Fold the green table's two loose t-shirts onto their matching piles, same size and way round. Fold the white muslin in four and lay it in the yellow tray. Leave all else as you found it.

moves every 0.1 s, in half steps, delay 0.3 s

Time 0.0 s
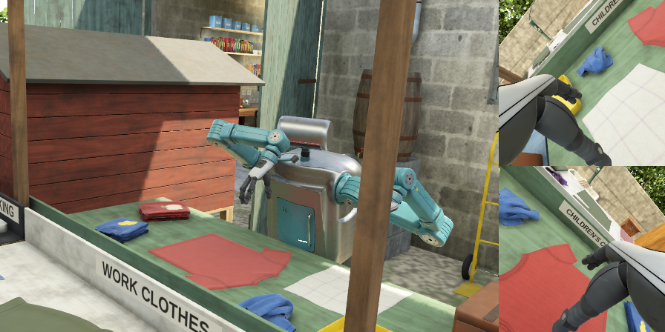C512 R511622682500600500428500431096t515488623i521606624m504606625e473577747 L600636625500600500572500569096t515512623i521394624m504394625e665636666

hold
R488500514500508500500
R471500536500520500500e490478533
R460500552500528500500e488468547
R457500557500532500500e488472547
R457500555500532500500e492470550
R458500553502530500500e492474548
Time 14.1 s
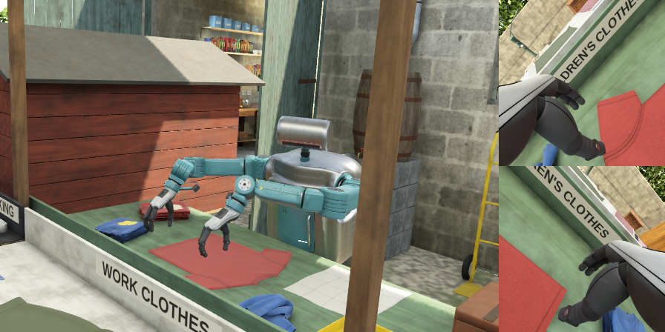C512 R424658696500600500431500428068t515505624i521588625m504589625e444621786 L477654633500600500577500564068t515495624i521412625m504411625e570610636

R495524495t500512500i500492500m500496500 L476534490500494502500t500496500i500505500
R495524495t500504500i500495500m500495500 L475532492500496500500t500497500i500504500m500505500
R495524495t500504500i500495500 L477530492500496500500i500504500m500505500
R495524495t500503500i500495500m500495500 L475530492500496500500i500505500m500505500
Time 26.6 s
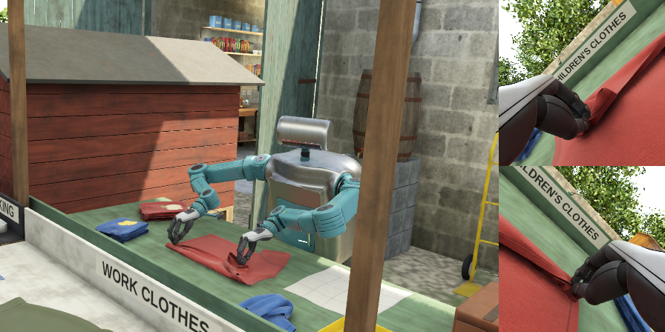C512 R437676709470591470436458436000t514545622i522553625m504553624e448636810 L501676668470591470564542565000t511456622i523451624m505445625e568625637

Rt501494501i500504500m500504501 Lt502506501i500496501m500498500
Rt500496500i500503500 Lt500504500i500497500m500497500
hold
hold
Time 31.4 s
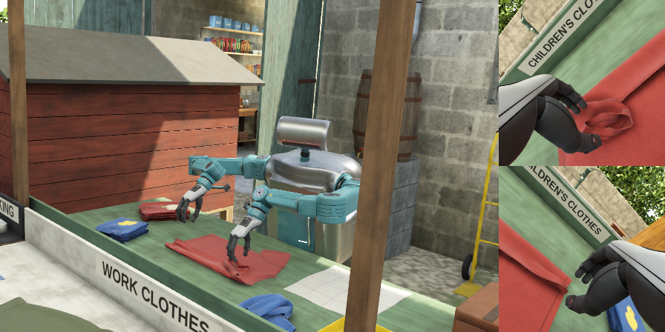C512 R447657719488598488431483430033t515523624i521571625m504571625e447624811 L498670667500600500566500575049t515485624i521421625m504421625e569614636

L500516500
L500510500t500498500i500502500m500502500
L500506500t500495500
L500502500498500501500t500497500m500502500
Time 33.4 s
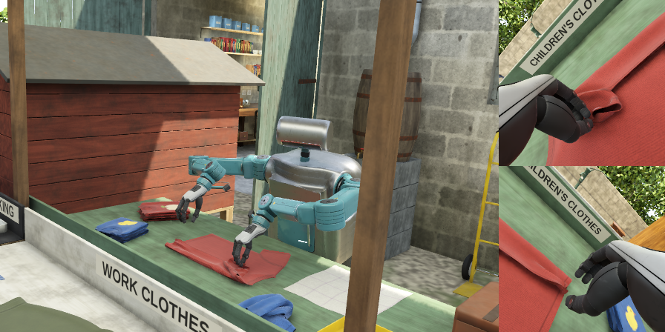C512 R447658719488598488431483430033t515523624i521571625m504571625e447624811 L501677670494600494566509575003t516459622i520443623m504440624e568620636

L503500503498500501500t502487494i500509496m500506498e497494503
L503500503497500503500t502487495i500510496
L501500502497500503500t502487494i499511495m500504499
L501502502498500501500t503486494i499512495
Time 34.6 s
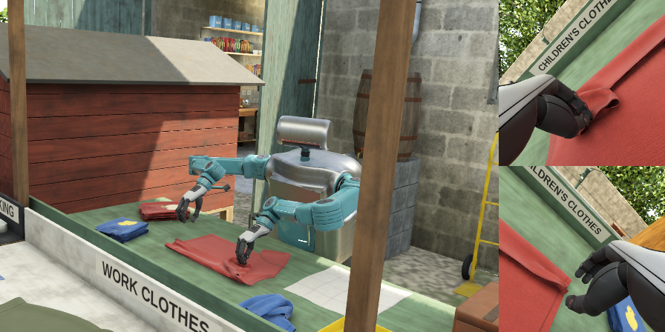C512 R447658719488598488431483430033t515523624i521571625m504571625e447624811 L502677671486598484564521574000t515451620i522446624m504449623e566620638

L517500516485500513500i498516493m500504498e476508515
L516500518487500511500t503484492e475506517
L510500511492500508500i498516493
Li499517492m500504498
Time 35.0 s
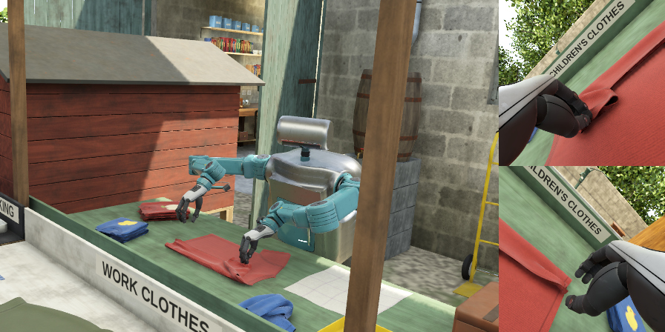C512 R447658719488598488431483430033t515523624i521571625m504571625e447624811 L505677674476593473561536570000t515451621i522446625m505450623e563623640

hold
hold
R500504500502500499500 L503496503503500497500t504485492
R498506500503500497500i500499500m500499500 L505490505506502493500t503492495i502513495m500501499
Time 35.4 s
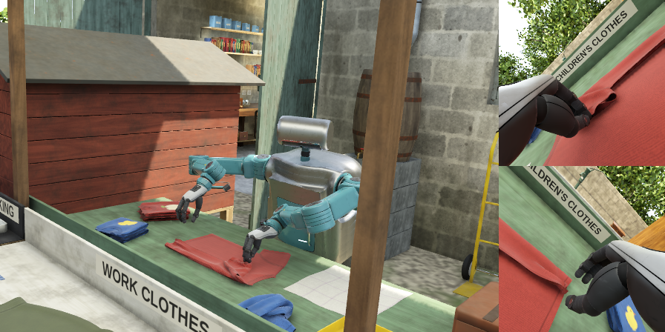C512 R447657719488598488431483430033t515523624i521571625m504571625e447624812 L506677675471591469560542568000t514451621i519445625m504450623e559624642

R498506500503500497500 L507486506508502492500t501506500i503502499m500494501
R498506500505500495500t501500500m501500500 L507486504508502492500t500514503i503497501m499492503
R498508500505500495500m500499500 L509488504508502492500t500518503i501490501m499490502e508482494
R498506500505500497500m500500501 L509488504508500492500t500512502i501493501m500494501e503472495
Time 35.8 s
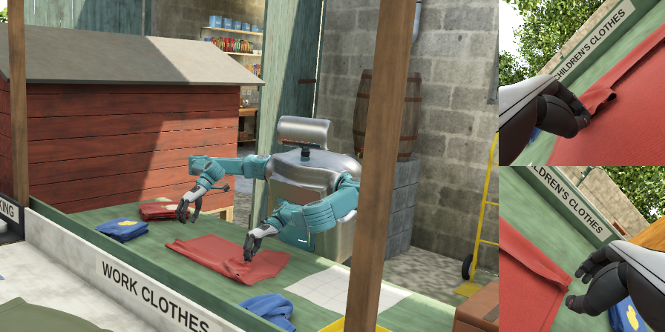C512 R447658719489599489430485430032t515523624i521570625m504571625e447624811 L507675676474592471561538569000t514452620i520445625m504450623e560623641

R500506500503500497500t500504500i500497500m500499500 L509486504510500492500t500509501i500492500m501493500e508472494
R498506500503500497500t500501500i500499500 L509484504513502491500i500497500m501496500e515472491
R499508498505500495500 L509484504513502489500t501504501i500496500m500495500e517476490
R499508498505500495500 L510484502511502488500t501503500i500497500
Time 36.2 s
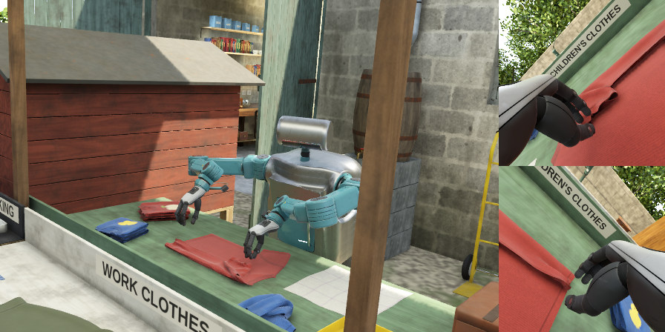C512 R447660719492599493430489429032t515523624i521570625m504570626e446624810 L509673677480595478564530571014t514468623i522438626m503440625e562619640

R498506500503500497500 L512484501511502488500m500497500
R498506501503500497500t500499500 L514484503513504489500t500503500i500498500m500497500
R498508500505500497500t500503500i500497500m500499500 L514484501513502489500t500502501i499499500
R498508500505500495500t500501500i500499500 L514482501513502489500t500503501i499497500m500497500
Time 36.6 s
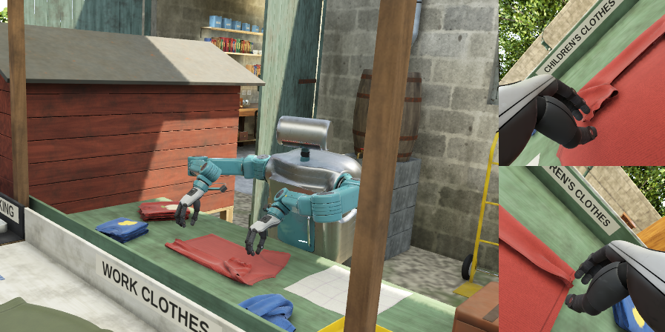C512 R447661719496600496430494429030t515524624i521569625m504570625e446624809 L512670678488598486567518572024t515473624i522433626m504434625e565614638

R498506500503500495500t500503500i500498500 L516482502511502488500
R498506500503500497500t500499500i500501500 L516484502511502488500
L510490500
Rt500499500
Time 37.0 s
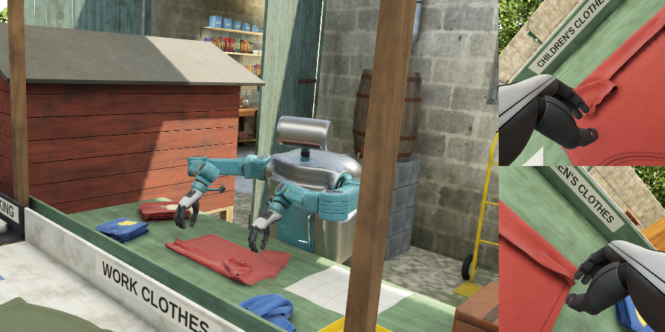C512 R446663719499600499430498429027t515526624i521567625m504569625e446624808 L515666679496600496570506572030t515476624i521431626m504431625e570612636

hold
hold
B496500500
B485500500
B470500500
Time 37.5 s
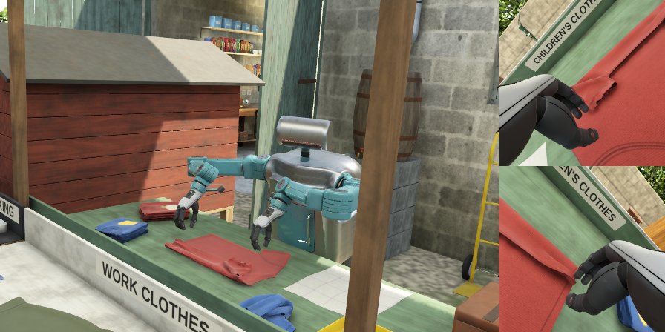C512 R446664719500600500430500429028t515525624i521568626m504569625e446625807 L517664679500600500570500571031t515476624i521430626m504430625e573610634

B457500501
B448500501
B446500500
B450500500
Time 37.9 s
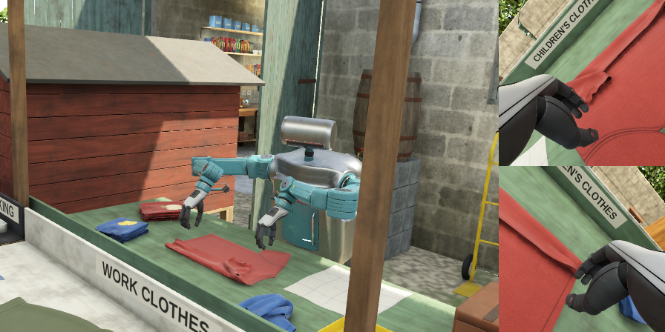C512 R453664725500600500430500429028t515525624i521568626m504569625e451625812 L524664685500600500570500571031t515476624i521430626m504430625e578610639

B459500501
B472500501
R499502498 B488500500
hold
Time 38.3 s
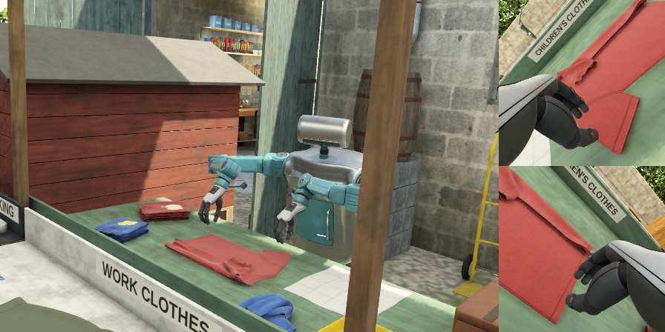C512 R470663741500600500430500429028t515525624i521568626m504569625e467625828 L541664702500600500570500571031t515476624i521430626m504430625e594610655

hold
hold
hold
hold
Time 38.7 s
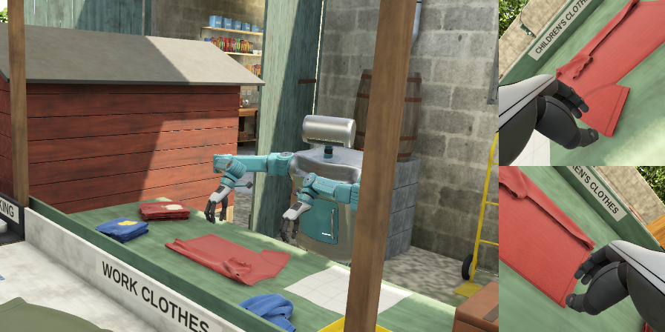C512 R473664744500600500430500429028t515525624i521568626m504569625e473625833 L544664705500600500570500571031t515476624i521430626m504430625e600610660

hold
R498520500 L500520502
R498542501 L497540503
R498548501 L495546503
